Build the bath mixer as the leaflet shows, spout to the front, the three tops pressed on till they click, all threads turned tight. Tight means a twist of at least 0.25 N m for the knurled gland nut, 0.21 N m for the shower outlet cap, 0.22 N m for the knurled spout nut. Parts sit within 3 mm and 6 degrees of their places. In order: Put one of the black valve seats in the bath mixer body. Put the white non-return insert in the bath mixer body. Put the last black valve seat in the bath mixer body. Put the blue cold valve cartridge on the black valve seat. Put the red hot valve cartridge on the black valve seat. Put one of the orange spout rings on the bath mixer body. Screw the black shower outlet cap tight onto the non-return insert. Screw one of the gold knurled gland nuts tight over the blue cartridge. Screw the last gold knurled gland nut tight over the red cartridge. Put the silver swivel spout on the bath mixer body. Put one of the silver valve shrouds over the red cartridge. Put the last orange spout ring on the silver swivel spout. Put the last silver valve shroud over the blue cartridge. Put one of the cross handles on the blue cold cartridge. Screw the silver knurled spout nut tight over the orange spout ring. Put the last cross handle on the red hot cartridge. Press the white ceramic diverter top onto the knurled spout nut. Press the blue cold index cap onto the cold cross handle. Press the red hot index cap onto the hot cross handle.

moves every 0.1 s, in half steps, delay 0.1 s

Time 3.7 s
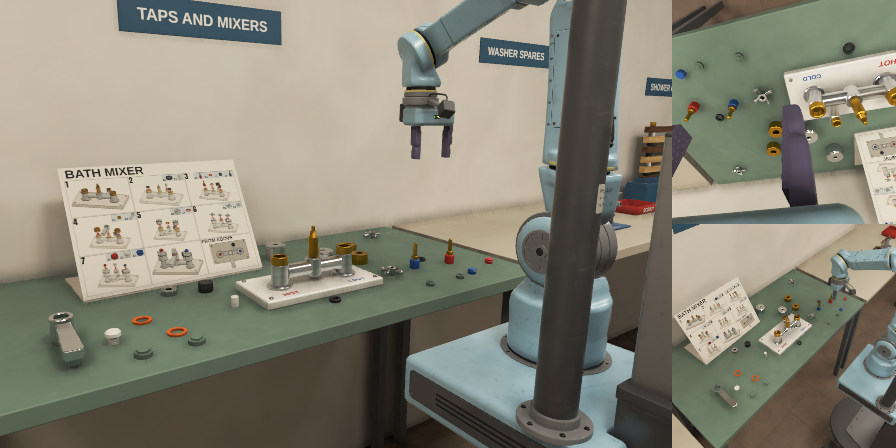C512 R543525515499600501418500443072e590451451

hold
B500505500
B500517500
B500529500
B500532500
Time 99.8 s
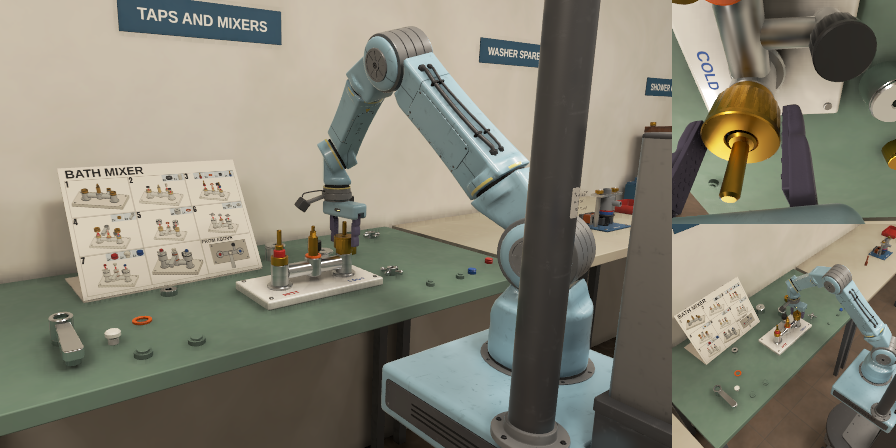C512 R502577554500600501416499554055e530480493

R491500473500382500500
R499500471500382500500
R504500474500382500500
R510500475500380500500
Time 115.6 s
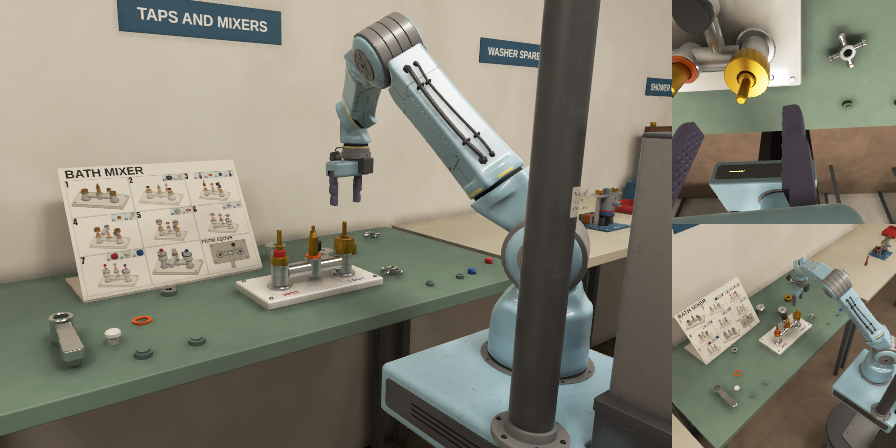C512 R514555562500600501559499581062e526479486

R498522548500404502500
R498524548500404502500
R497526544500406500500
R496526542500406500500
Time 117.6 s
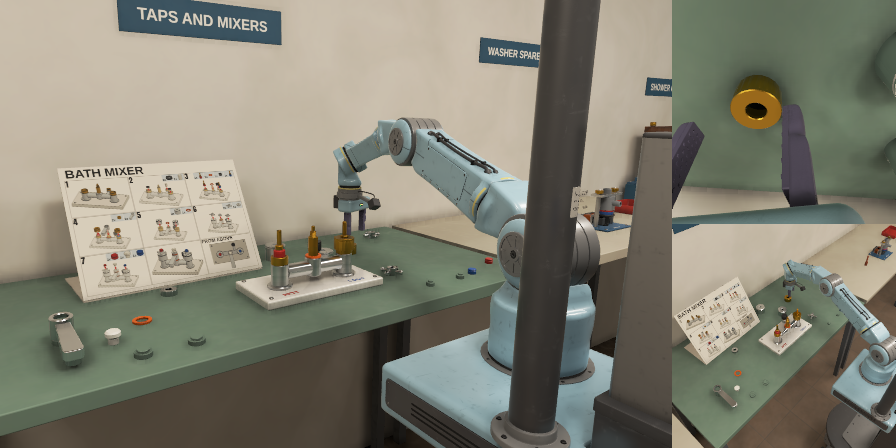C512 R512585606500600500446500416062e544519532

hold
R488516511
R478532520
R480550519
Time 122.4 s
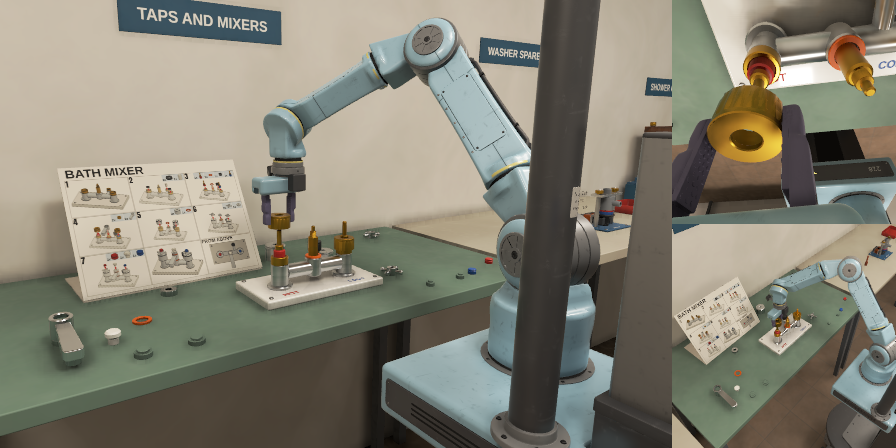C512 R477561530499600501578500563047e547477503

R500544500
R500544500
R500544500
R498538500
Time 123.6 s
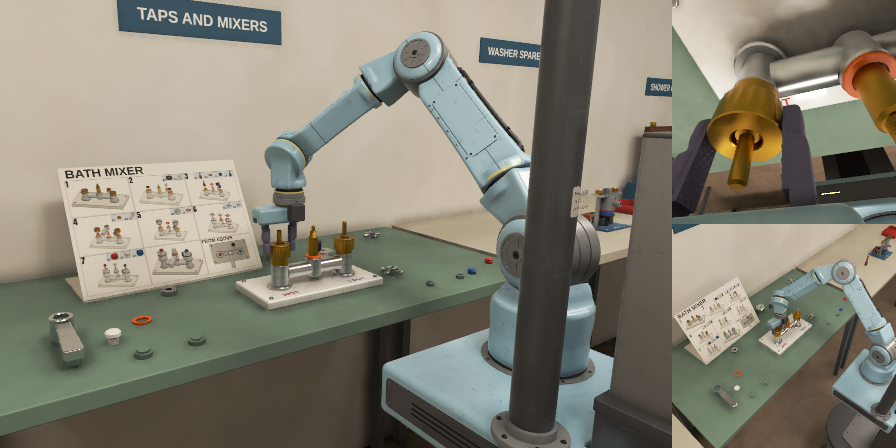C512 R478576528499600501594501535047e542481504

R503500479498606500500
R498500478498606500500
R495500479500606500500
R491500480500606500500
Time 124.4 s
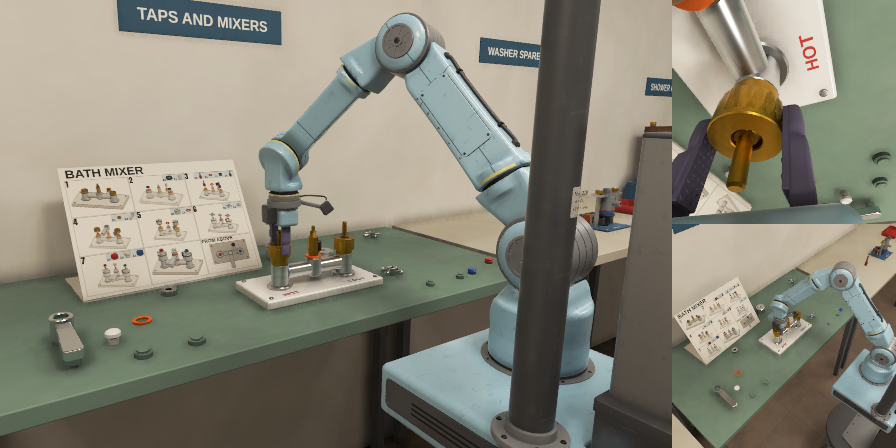C512 R474576520499600501530501405047e532476489

R477500498500614498500
R476500504498616500500
R477500508498616500500
R479500514498616500500
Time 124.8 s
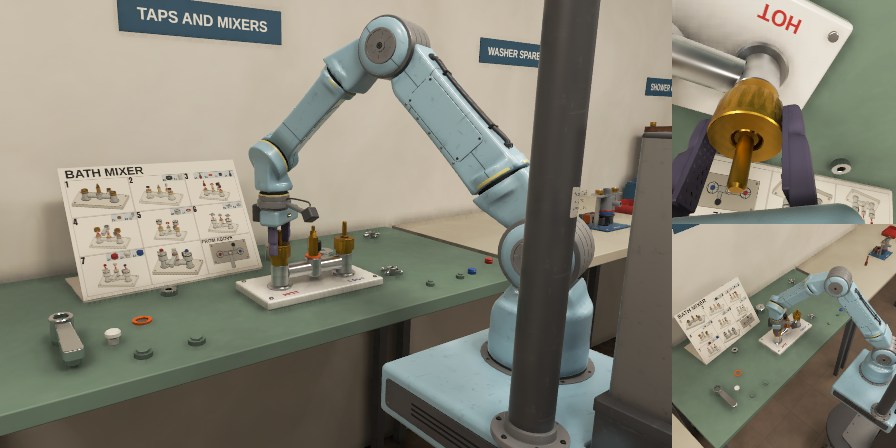C512 R469576521499600501447500415047e524478483

R482500517498618500500
R486500520500618500500
R491500523500616500500
R498500523500616500500
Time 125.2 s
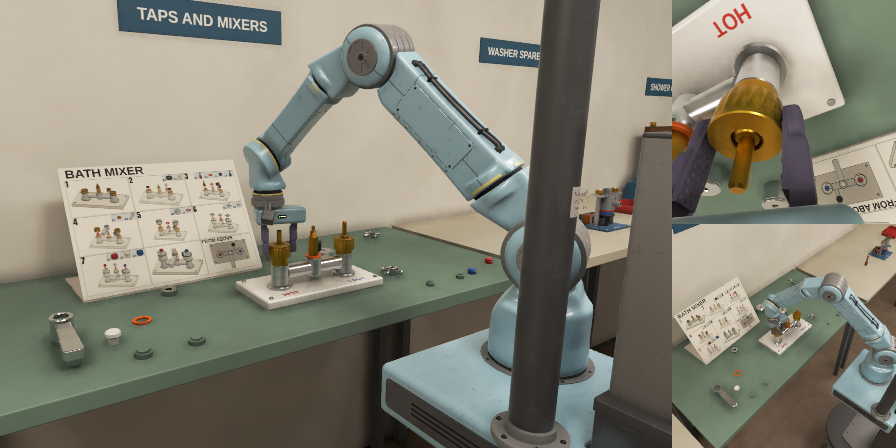C512 R466576525499600501401499487047e518481478

R502500524500616500500
R508500523500618500500
R512500522500618500500
R517500516500616500500
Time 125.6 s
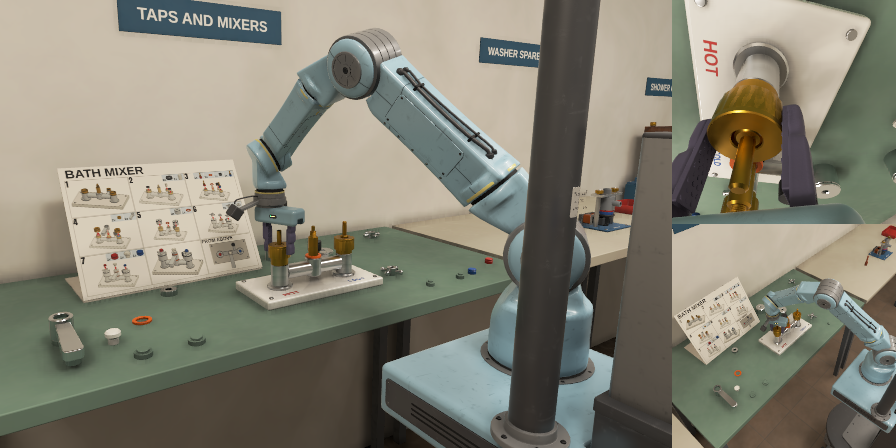C512 R468576530499600501427499568047e512485474

R520500514500616500500
R523500509500616500500
R524500504500616500500e472518464
R524500498500614500500e472518462
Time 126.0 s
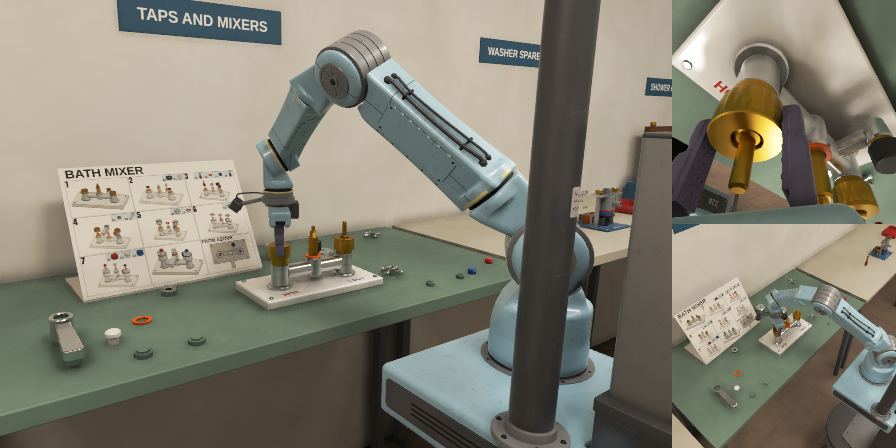C512 R472576532499600501506499600047e507487467

R523500492500616498500
R522500488500618498500
R519500485500616500500
R514500480500616500500
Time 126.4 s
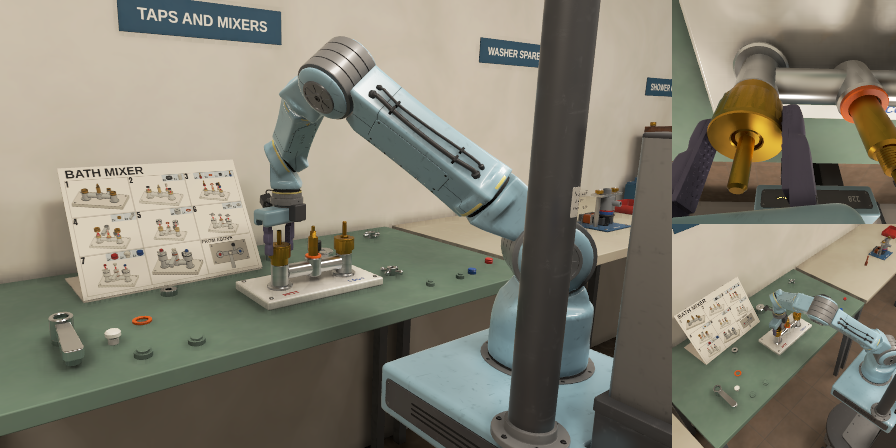C512 R477576529499600501580500560047e501492458

R509500479500616500500
R505500480500602500500
R501500487500560500500
hold
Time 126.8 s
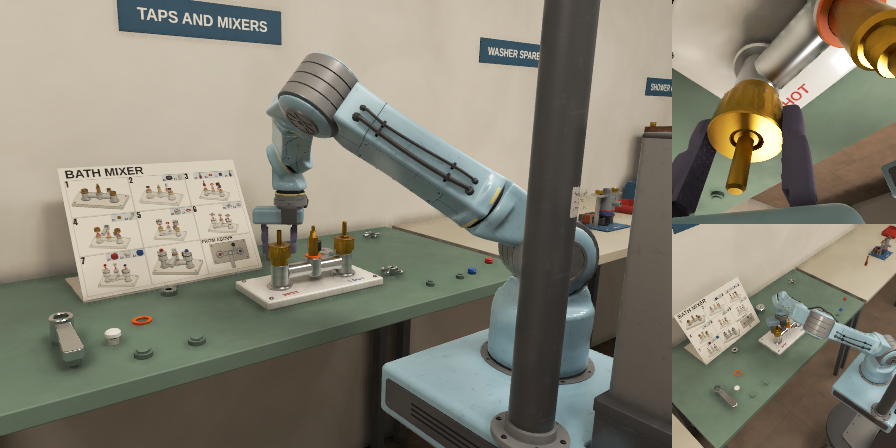C512 R478576525499600501600501495047e496498450

hold
R500500500500500500510
R500500500500500500508
hold
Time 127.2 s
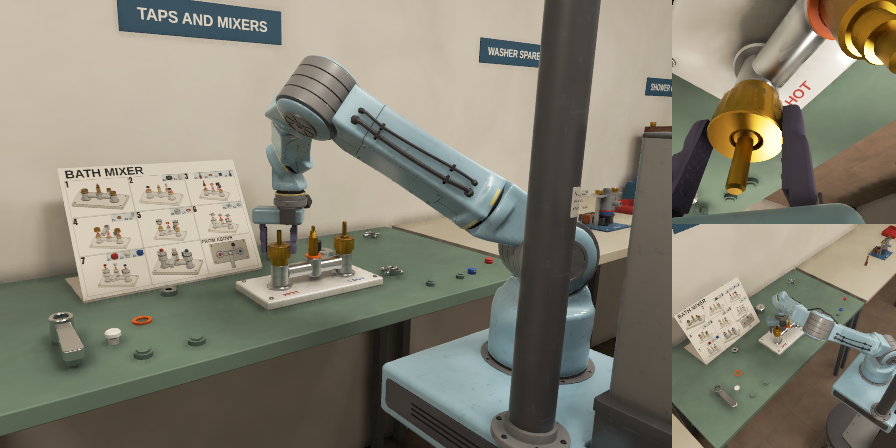C512 R478576525499600501600501494056e496498450

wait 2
R502502500
R504502501500498500500e497506497
R504500507500466500500e505496511
R500500516500420500500
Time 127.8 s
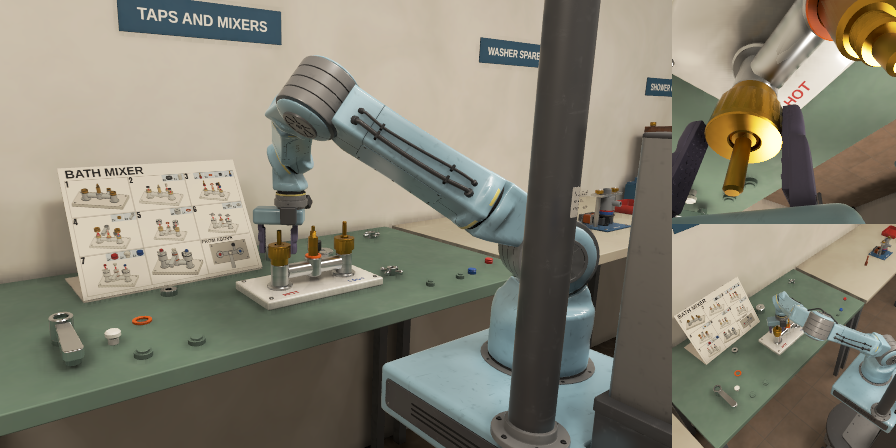C512 R479577525500600501600501498055e496498450

R494498524500394500500
R487500524500388500500
R483500521500388500500
R480500518500386500500
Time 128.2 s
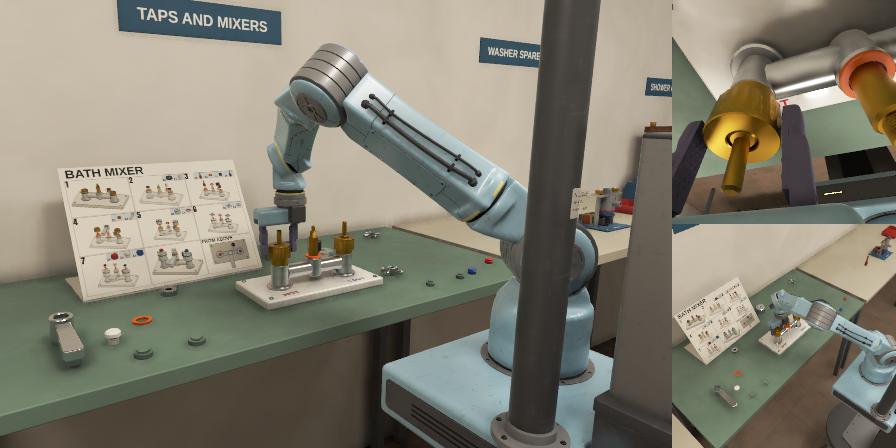C512 R477577530499600501573500569055e502492461

R478498512500388500500
R474498504500388500500
R473500501500388500500
R474500496500388500500
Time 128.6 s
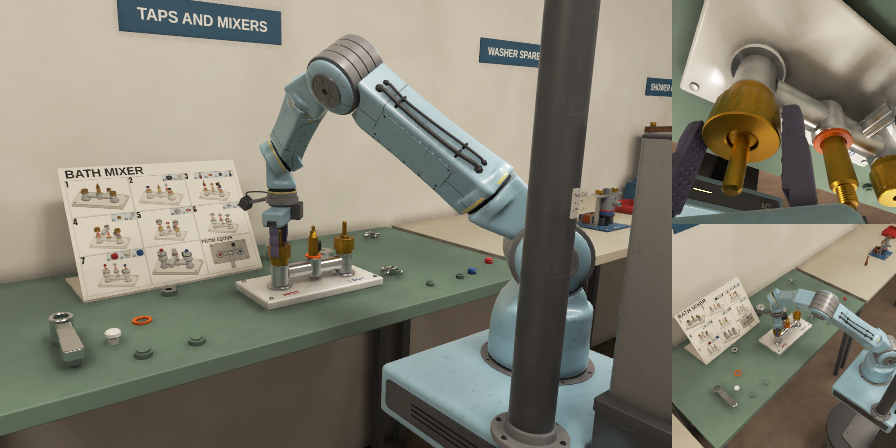C512 R472576532499600501496499600055e507488469

R477500489500388500500
R480500485500388500500
R484500479500390500500
R488500478500388500500
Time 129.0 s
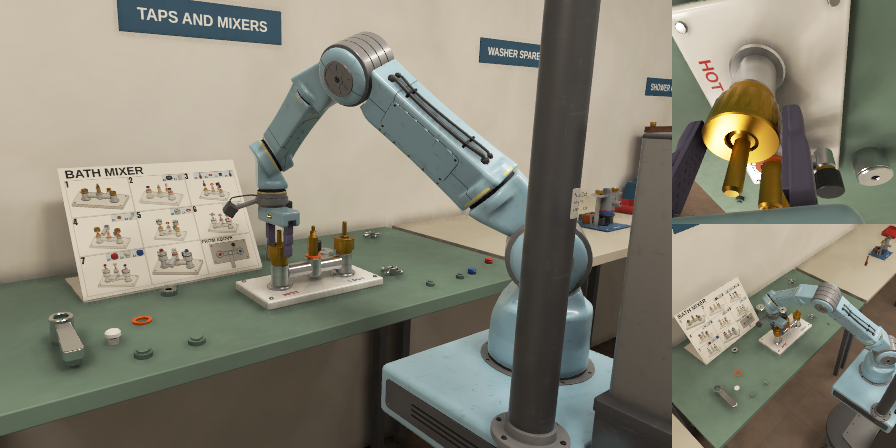C512 R467576530499600501423499564055e512485474

R492500475500388500500
R497500474500388500500
R504500474500388500500
R508498475500388500500
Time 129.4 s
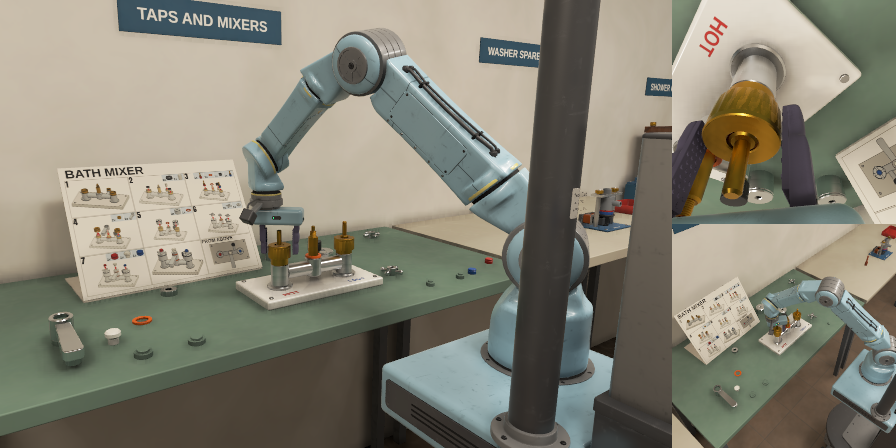C512 R466576525499600501401499484055e518481478

R513500478500388500500
R518500481500390500500
R521500486500388500500
R522500490500388500500
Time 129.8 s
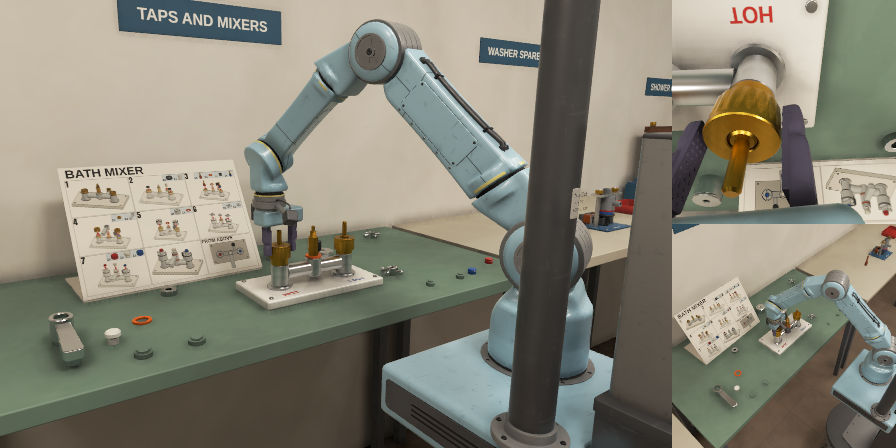C512 R469576520499600501447500415055e525478483

R526500496500388500500
R527500501500386500500
R524500506500388500500
R521500511500388500500e530496528
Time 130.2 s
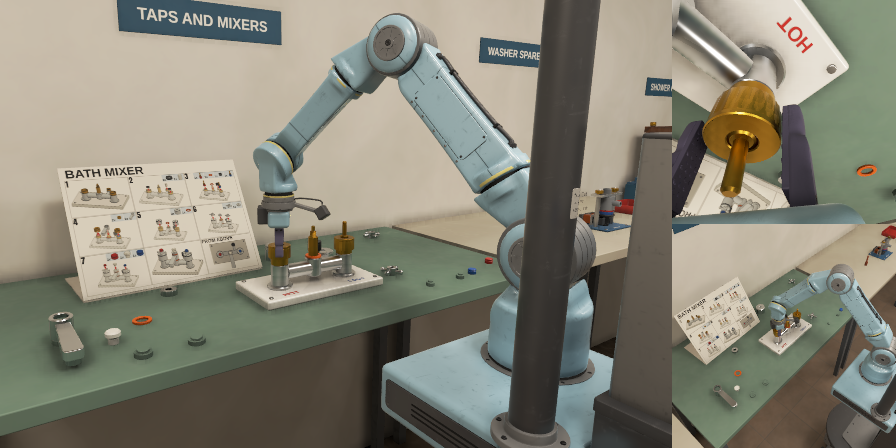C512 R474576520499600501529501404055e533476489

R520500515500390500500
R517500518500392502500
R514500521500392502500
R508500523500392500500
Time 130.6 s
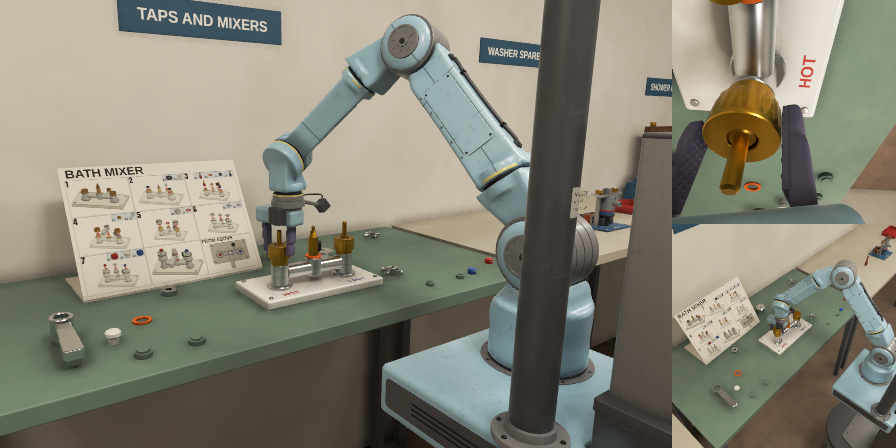C512 R478576523499600501590501457055e539477496

R500502525500394500500
R494502524500394500500
R492500518500412500500
R496500509500456500500
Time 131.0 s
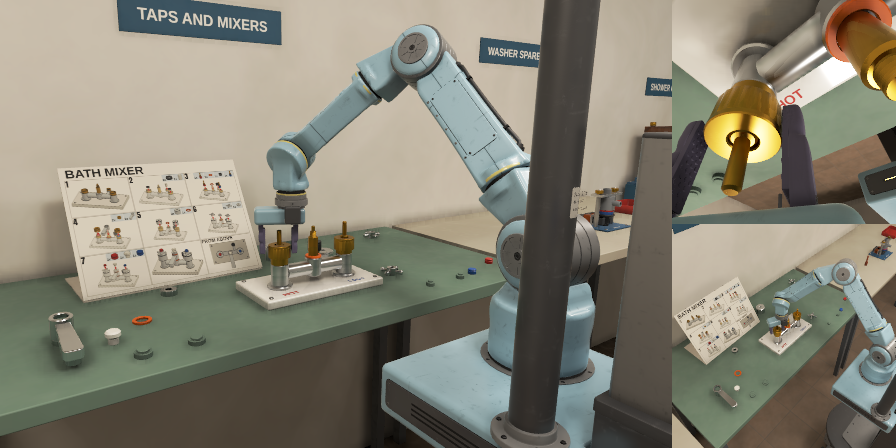C512 R478577528499600501594500533055e542481504

R499500502500488500500
hold
hold
R500500500500502500460
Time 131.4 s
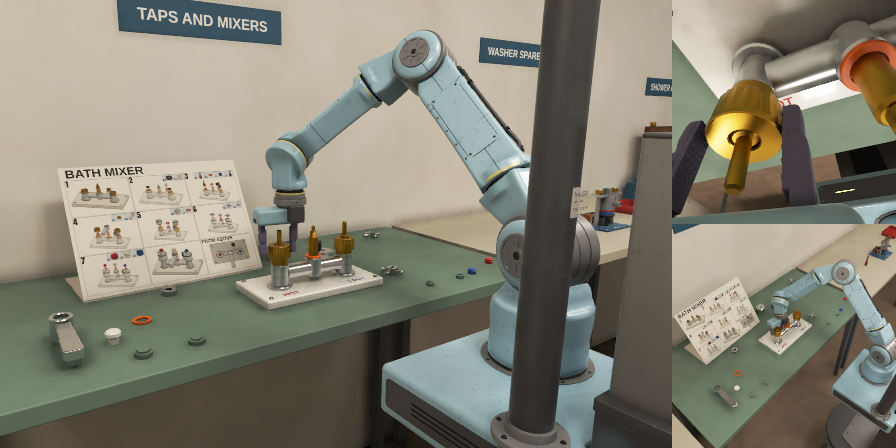C512 R478577529499600501590500544055e543482505

R500500500500500500460
R500500500500500500460
R502500500500500500460
R502500500500500500490
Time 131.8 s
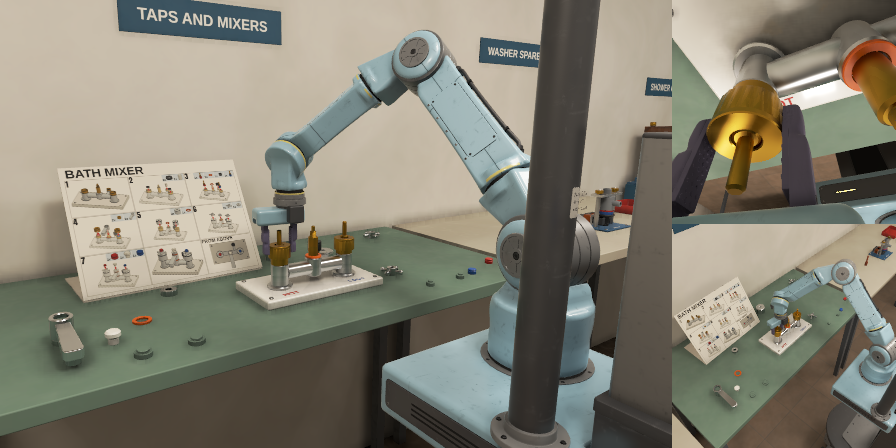C512 R478577529499600501590500544047e542482505

R502500500500500500490
R503500495500520500490
R505500486500562500500
R503500481500596500500
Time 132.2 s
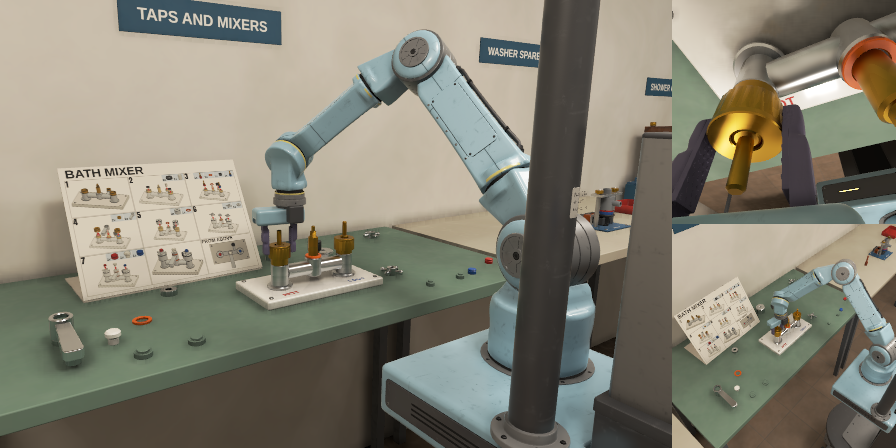C512 R478577528499600501594501533047e542480503

R500500477500606500500
R497500478500606500500
R493500479498608500500
R489500480498608500500
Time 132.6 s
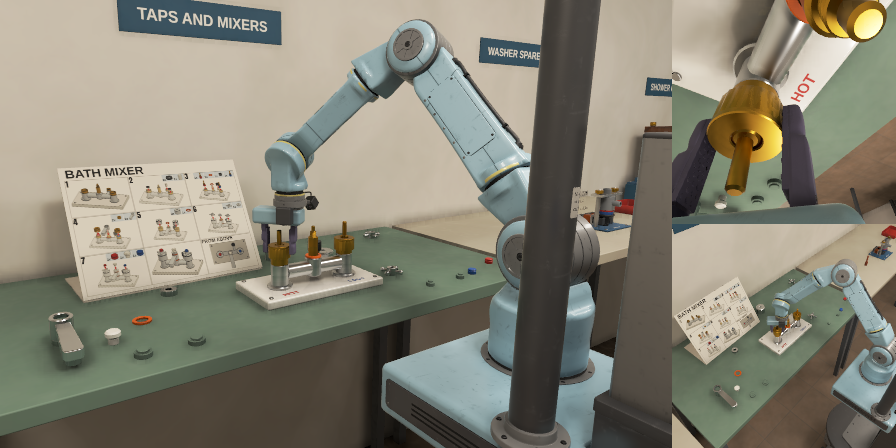C512 R478577524499600501590501456047e537477495

R483500484500610500500
R480500486500610498500
R477500491500612498500
R476500496500612500500
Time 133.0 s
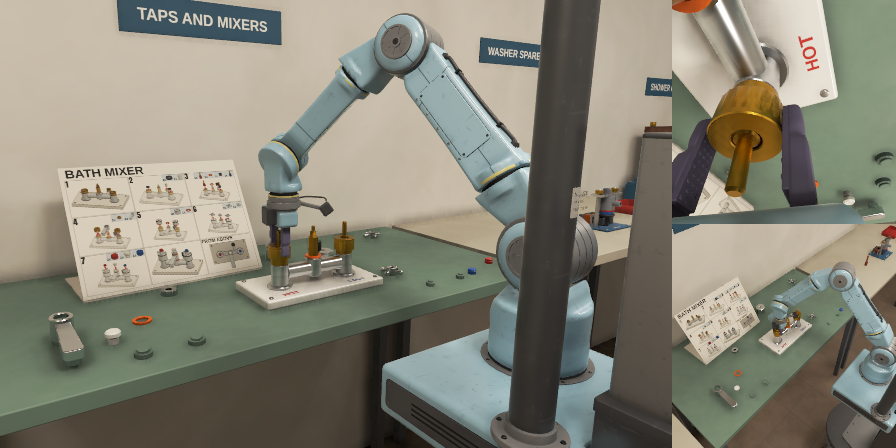C512 R474577520499600501528501404047e530477487

R478500502498612500500
R477500506498614500500
R480502509500612500500
R481502515500612500500
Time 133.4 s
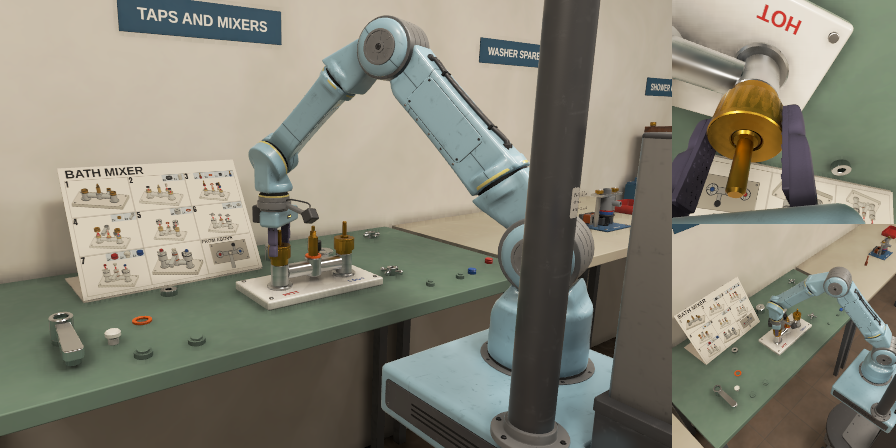C512 R469577521499600501447500415047e523479482

R486502518500612500500
R489502521500614500500
R493500522498612500500
R500500523498612500500
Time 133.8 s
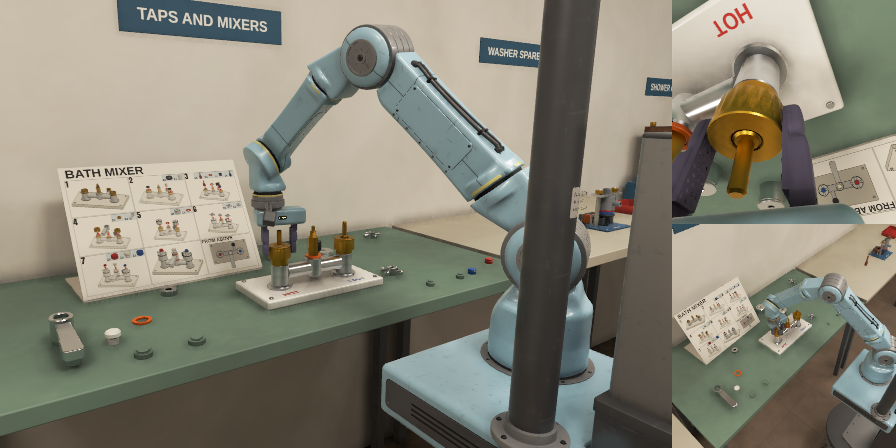C512 R466577525499600501401500483047e517482477

R504502524500612500500e471516476
R510502522500612500500e471516474
R513500519500612500500e476516477
R517500516500612500500
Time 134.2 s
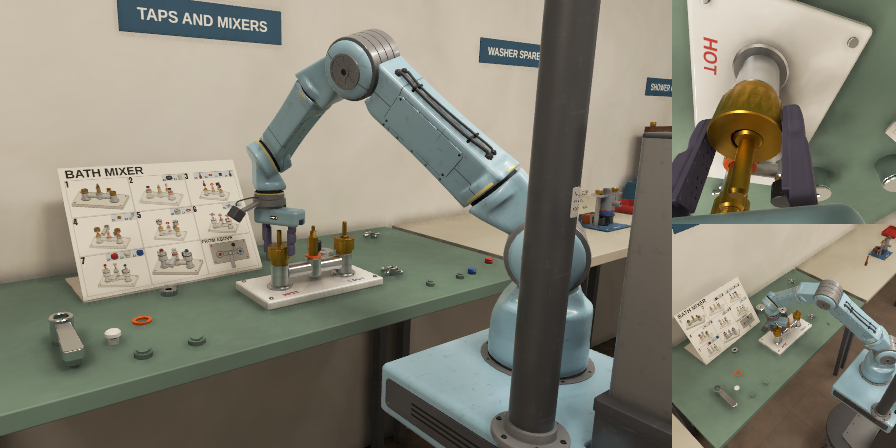C512 R468577529499600500422499563047e511485473

R519500512500612500500
R523502509500612498500
R523502502500612498500
R522500498500612498500
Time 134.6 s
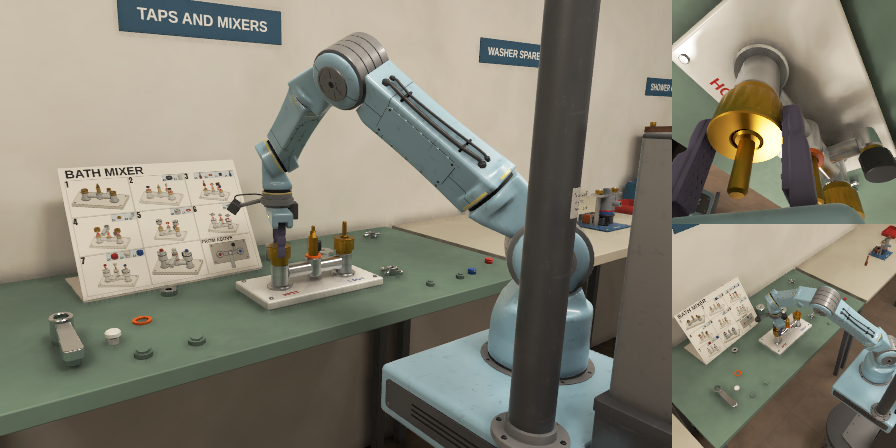C512 R472577532499600501495499600047e506488467

R523500492500612500500
R520500489500612500500
R519500485500612500500
R514502482498612500500
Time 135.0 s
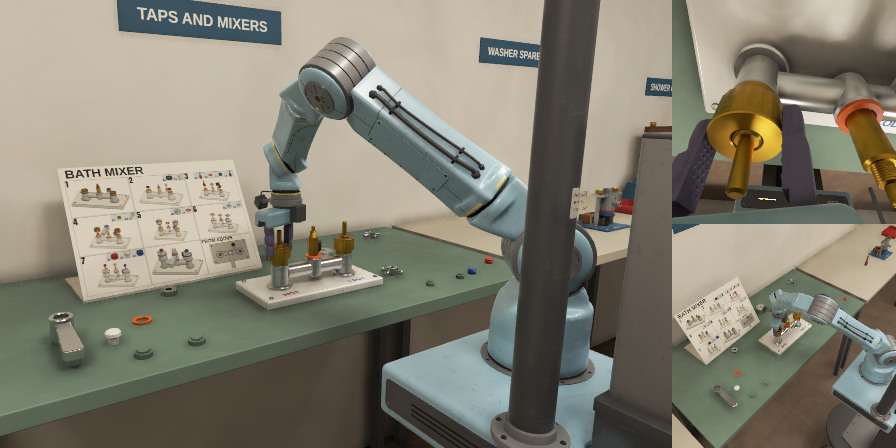C512 R476577530499600501572500570047e501493458

R509502479498610500500
R505500480500600500500
R501500487500560500500
R501500496500522500500
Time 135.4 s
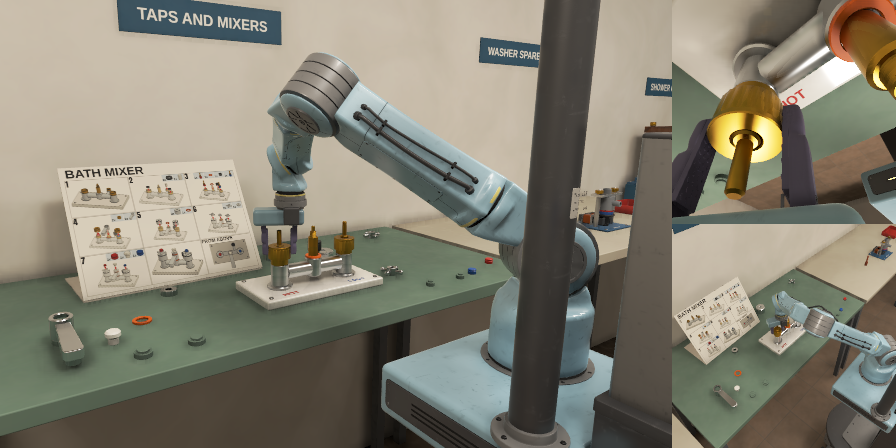C512 R478577526499600501600501501047e495499450

hold
hold
R500500500500498500510
R500500500500498500507
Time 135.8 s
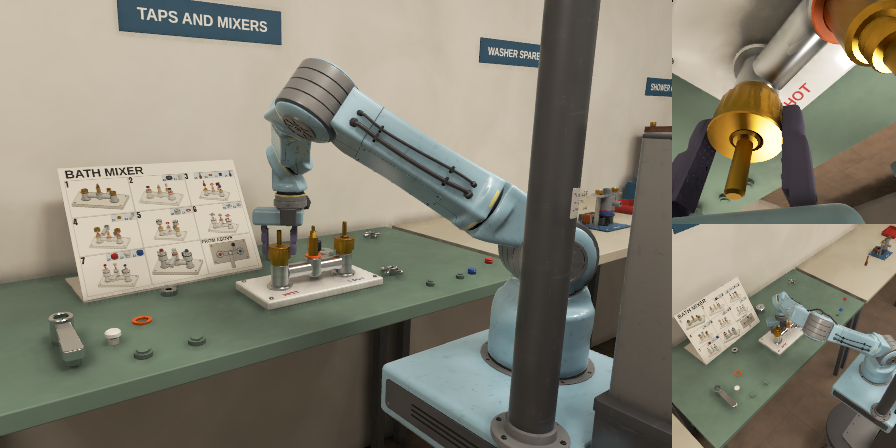C512 R478577525499600501600501497047e495499450

hold
hold
hold
R502500500e495506497
R505500503500490500500e496506501
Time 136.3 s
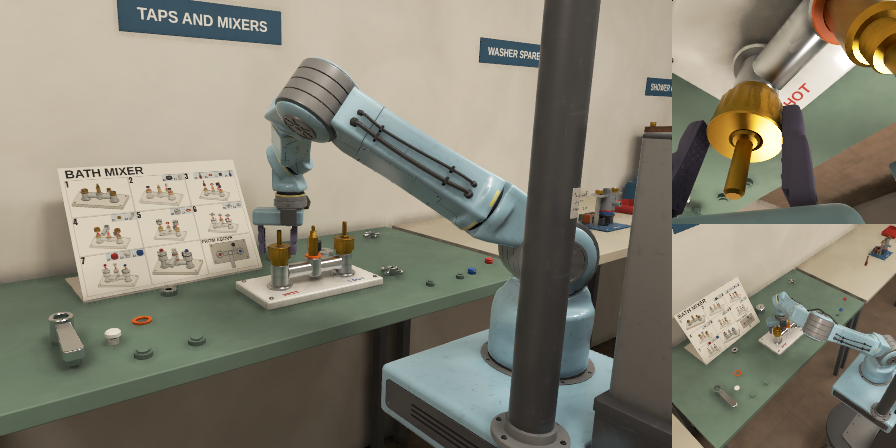C512 R478577525499600501600501498054e495500449

R503502512500446500500e509486520
R498500523500402500500
R490498525500384500500
R483500521500382500500
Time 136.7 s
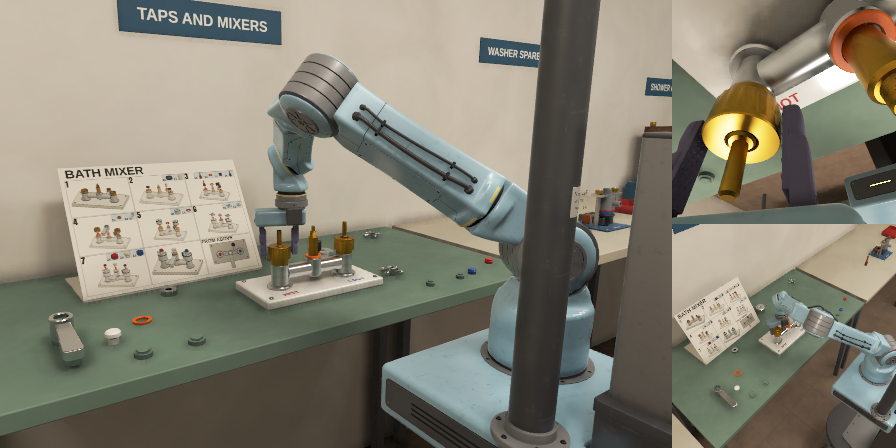C512 R478577529499600501589500546054e499494457

R478500518500382500500
R477500514500382500500
R473498507500380500500
R473498501500382500500
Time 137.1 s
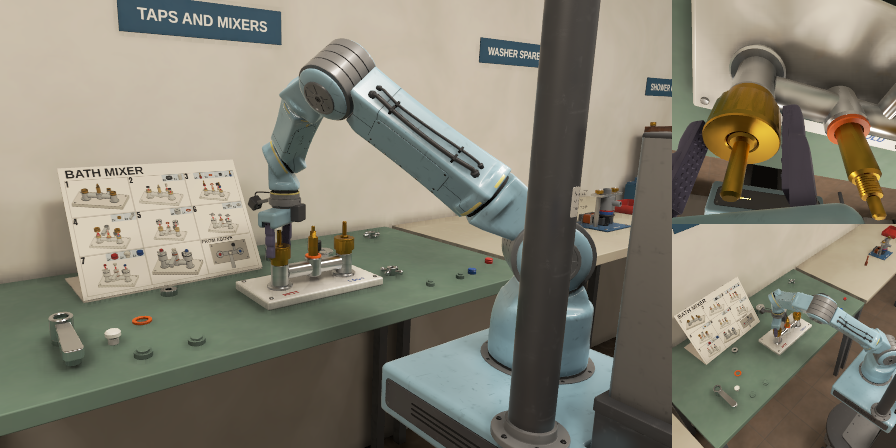C512 R474577532500600501520499598054e505489466

R474500494500380500500
R474500488500380500500
R477500483500382500500
R482500480500382500500
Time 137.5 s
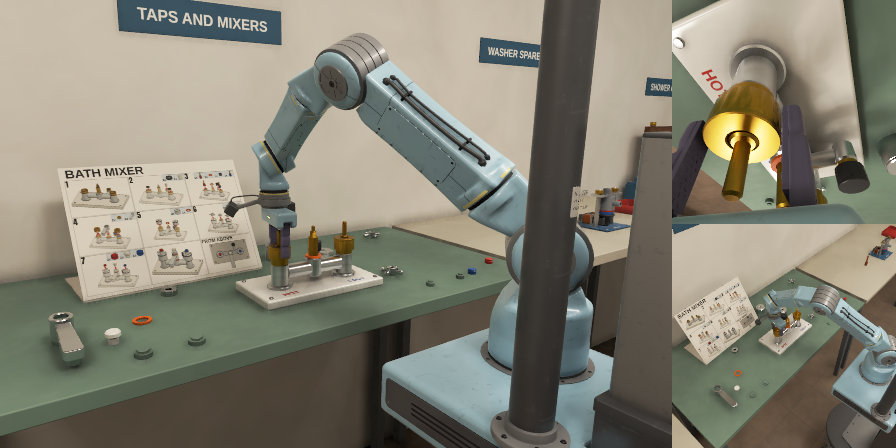C512 R468577531499600501435499576054e510486472

R490500478500384500500
R496500474500382500500
R499500471500382500500
R503500472500382500500
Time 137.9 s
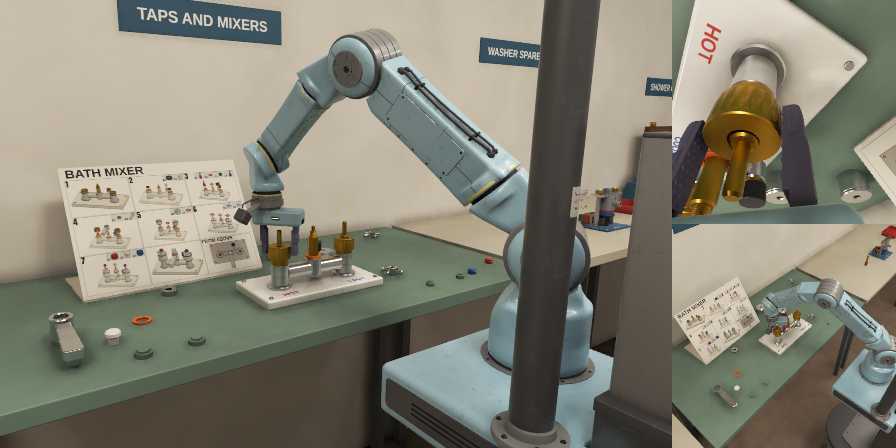C512 R466577526499600501400499498054e516482477

R510500475500380500500
R517500479500382500500
R522500482500382500500
R524500488500384500500
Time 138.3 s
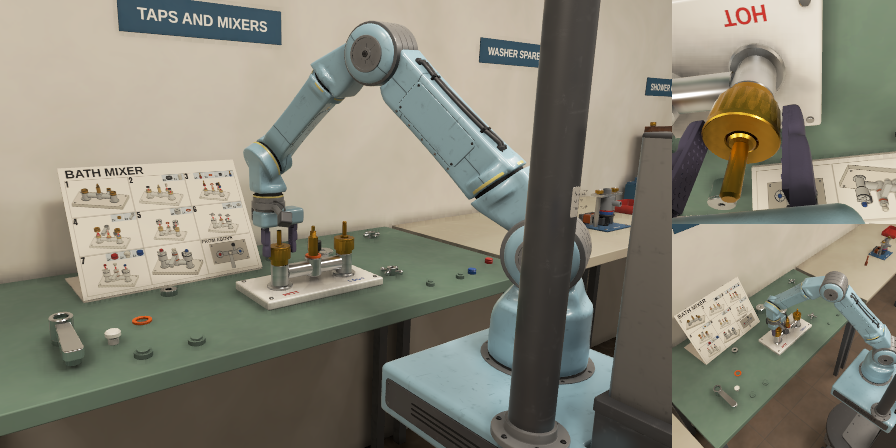C512 R468577521499600501439500421054e523478482

R525498494500384500500
R527500499500386500500
R526500504500386500500e531494525
R523500511500388500500
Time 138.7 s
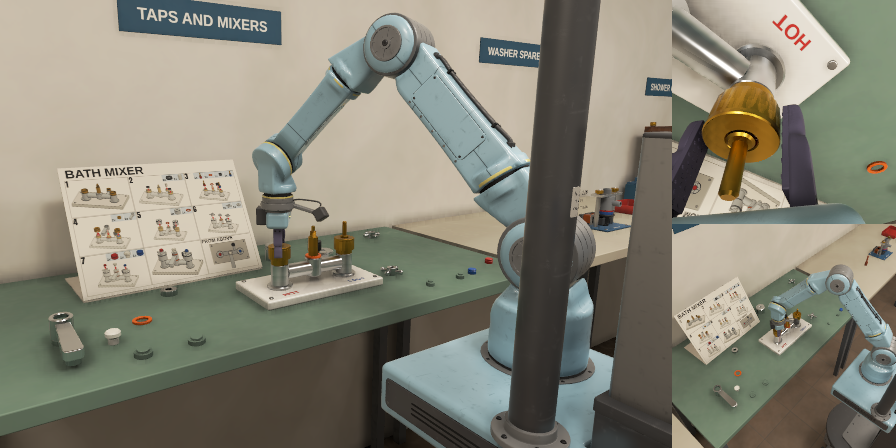C512 R474577520499600501522501402054e531476488

R520500514500390500500
R517500518500392500500
R512500522500392500500
R508500523500390502500
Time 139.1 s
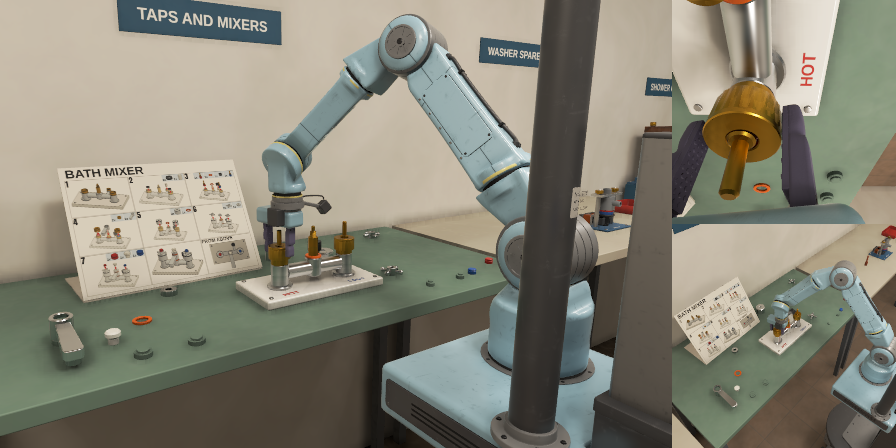C512 R478577523500600501587501451054e537477495

R503502520500418502500
R501500510500460500500
hold
hold
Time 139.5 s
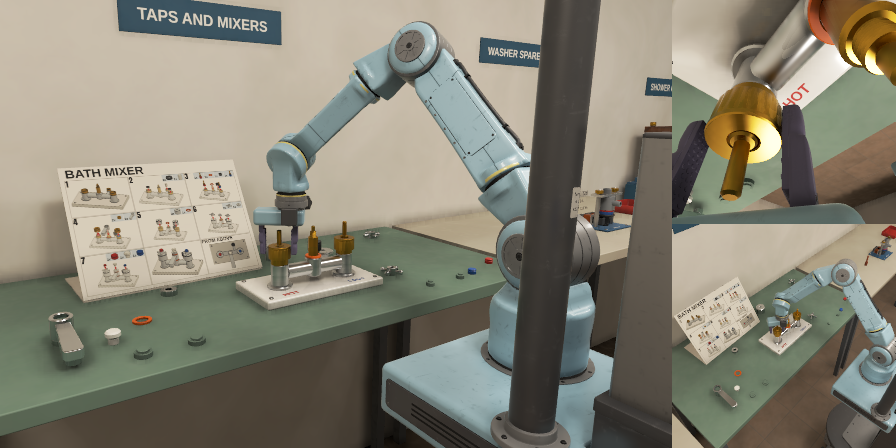C512 R479577526499600501600501497054e540479499

hold
R500500500500500500460
R500500500500500500460
R500500500500500500460
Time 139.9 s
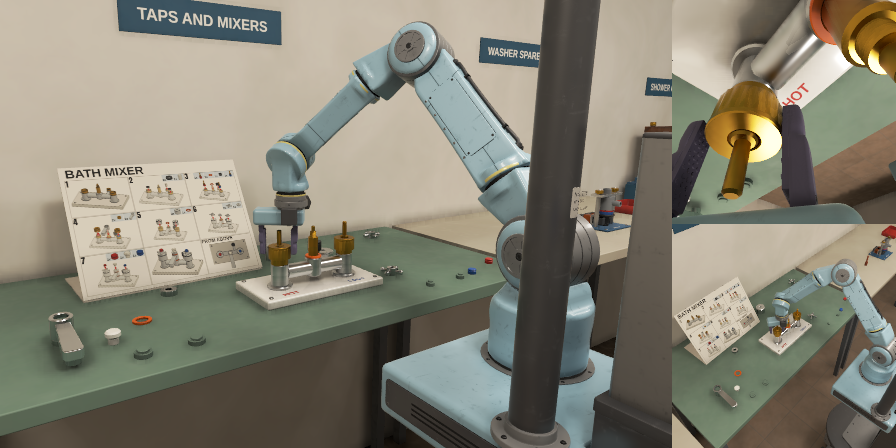C512 R479577526499600501600501497048e540479499

R500500500500500500460
R502500500500500500490
R502500500500500500490
R500502494500524500490
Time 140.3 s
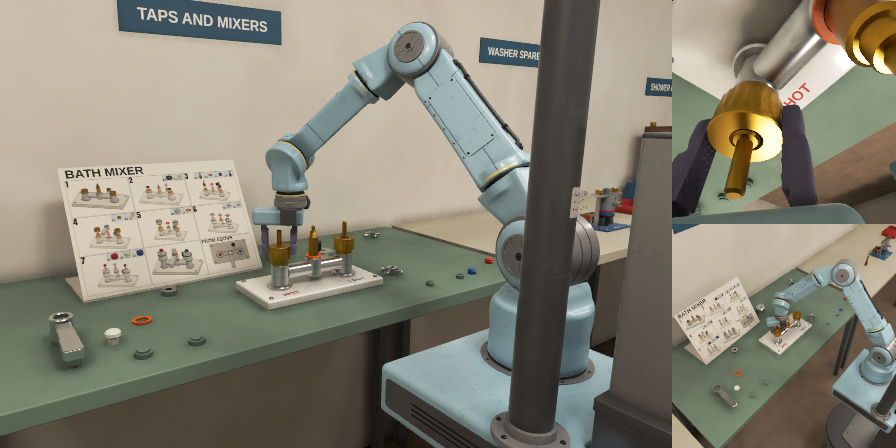C512 R478577526499600501600501497047e540479499

R498502486500566500500
R495502481500598500500
R489502480500610500500
R485502481498614500500
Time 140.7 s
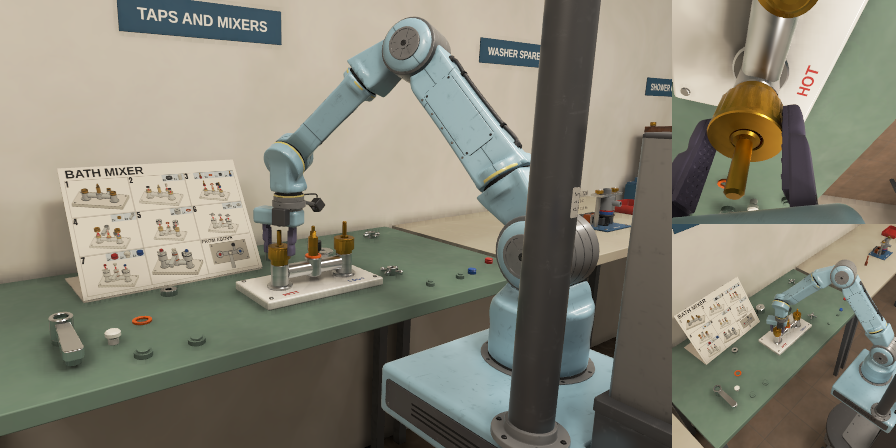C512 R477577522499600501578501438047e535477493

R482502486498610500500
R479502489500612498500
R478502493500614498500
R477502500498612500500
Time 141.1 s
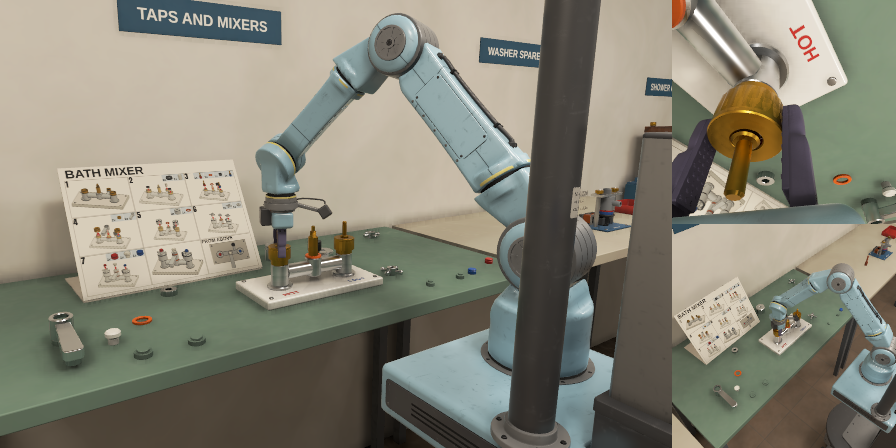C512 R473577520499600501505501400047e529477486

R478502503498612500500
R480502509498612500500
R481502513500610500500
R484502517500612500500
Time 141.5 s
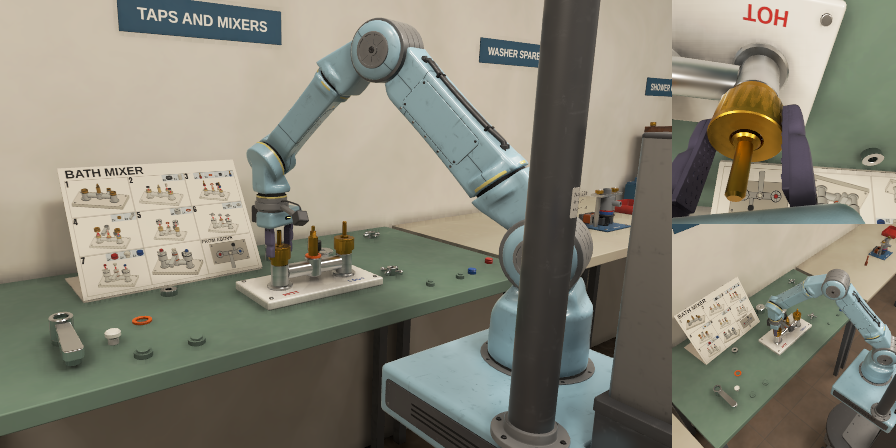C512 R468577522499600501430500429047e521479480

R488502519498614500500
R493502522498610500500
R498502523500612500500
R502502524500614500500
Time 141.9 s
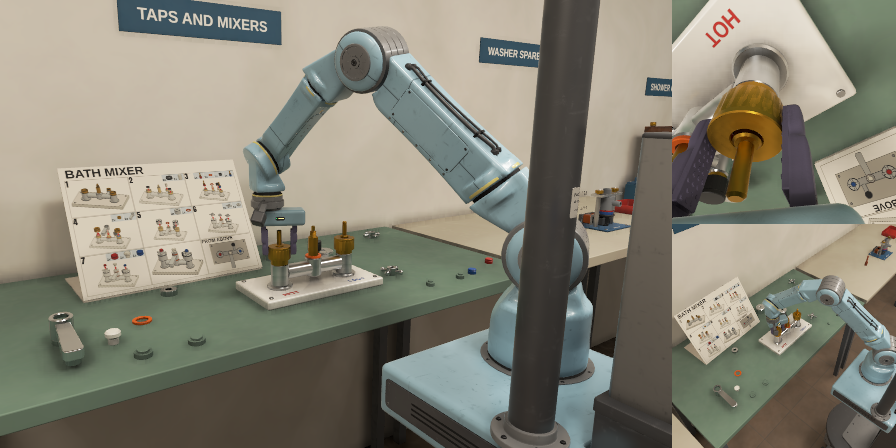C512 R466577526499600501400499506047e515483476

R505502521500612500500e471518476
R511502520500612500500e471518474
R515502517500610500500
R518502514500612500500
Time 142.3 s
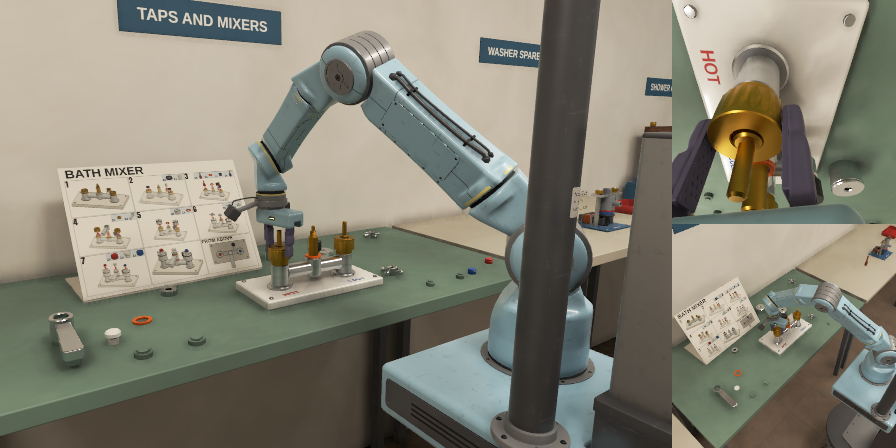C512 R468577530499600501438499578047e509486471

R521502511500614500500
R522502505500614500500
R523502500500612500500
R524502496500612500500
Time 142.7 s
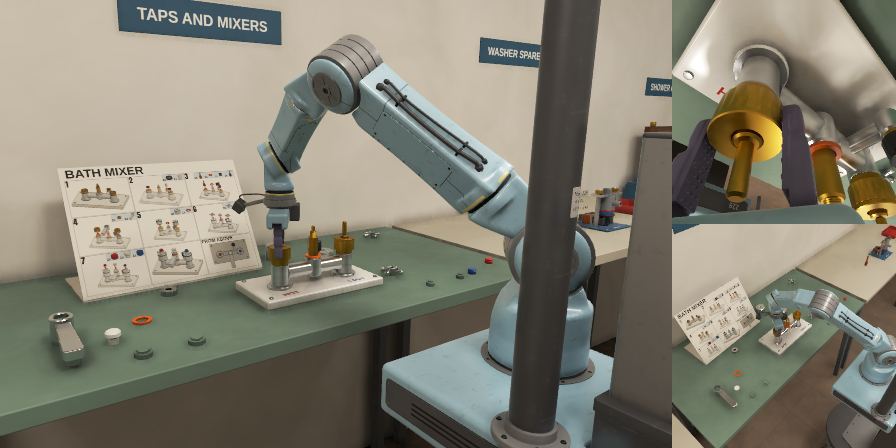C512 R473577532499600501518499598047e504490465

R520502491500610500500
R519502487500612500500
R514502484500610498500
R512502481500612498500
